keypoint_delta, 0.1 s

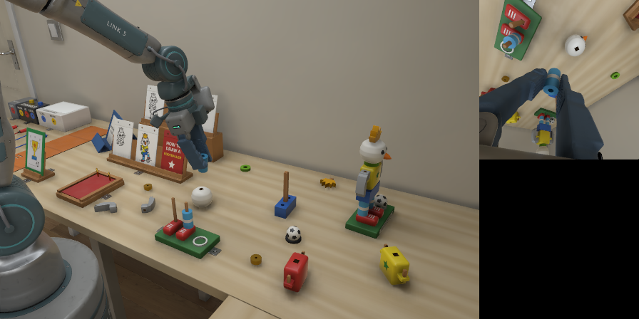R -101 402 855, 26 96 9, 22 -15 97, 23. Camera 1329, -1 43 90, 100 3 0

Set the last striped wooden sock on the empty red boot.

R461494474499497484505503466
